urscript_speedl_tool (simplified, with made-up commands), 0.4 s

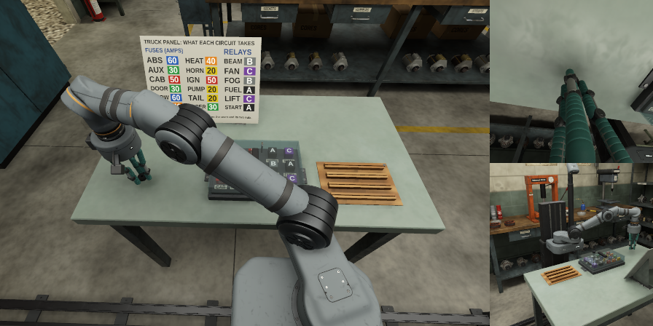R -321 603 393, 0 100 1, 52 -1 85, 24. Base. Head 2 54. Camera 647, 0 81 59, 100 0 0

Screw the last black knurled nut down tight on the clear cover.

speedl(in_tool([0.000, 0.002, -0.002, 0.00, 0.00, 0.00]), a=5)
rq_move(225)
set_base([0.000, 0.000, 0.000])
set_head([0.00, 0.00])
